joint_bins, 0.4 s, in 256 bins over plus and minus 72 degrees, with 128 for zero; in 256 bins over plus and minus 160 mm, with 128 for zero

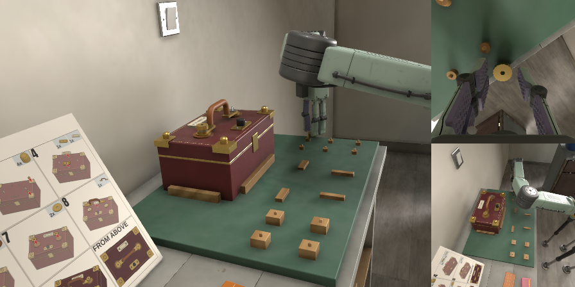R joints -22 106 90 103 74 86 45, 651 -254 848, 0 0 -100, 81 -59 0, 40. Torso joints 591. Camera 333 851 1223, 48 -81 -34, -87 -48 -8

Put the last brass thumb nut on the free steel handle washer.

128 128 129 128 129 127 128 86 128
